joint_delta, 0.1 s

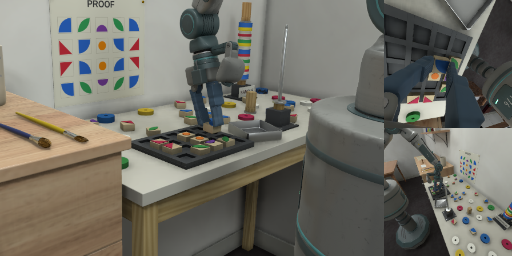R joints 19 49 100 -5 47 -98, 488 -178 67, -29 4 -96, -95 13 29, 31. Torso joints 229. Base. Camera -76 704 348, 56 -78 -28, -80 -60 4

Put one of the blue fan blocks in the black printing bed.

R501510495502496503469
